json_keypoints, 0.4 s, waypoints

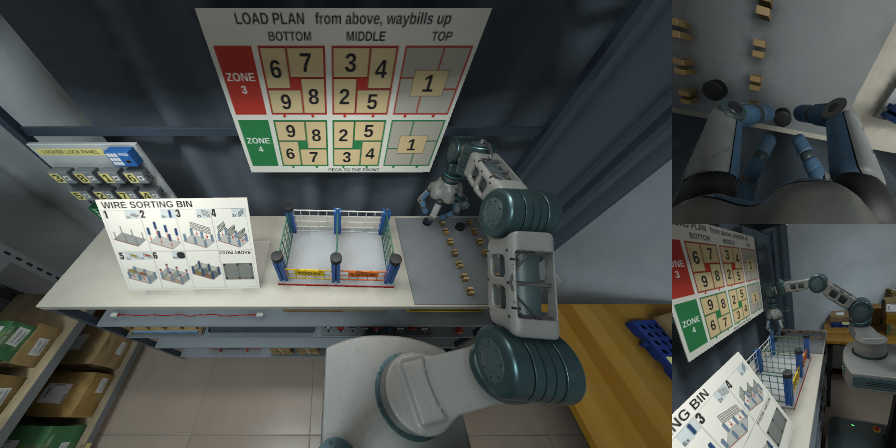R 603 -191 941, 0 0 -100, 52 86 0, 42, tips 0 -30 157, 30 0 157, 0 31 157, -30 0 157. Base. Camera 16 165 1555, 65 2 -76, 2 -100 0
{"arm": {"points": [603.4, -190.9, 1061.1, 587.5, -217.5, 941.2, 619.4, -164.7, 941.1], "thumb": [0.0, -30.2, 157.3], "index": [30.3, 0.0, 157.0], "middle": [0.0, 30.5, 157.2], "ring": [-30.4, 0.0, 157.2]}, "base": [0.0, 0.0, 0.000]}

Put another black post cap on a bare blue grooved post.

{"arm": {"points": [619.1, -190.2, 1009.2, 603.4, -216.5, 889.3, 634.9, -164.4, 889.1], "thumb": [0.0, -27.7, 157.3], "index": [28.4, 0.0, 157.0], "middle": [0.0, 29.0, 157.0], "ring": [-28.4, 0.0, 157.2]}}
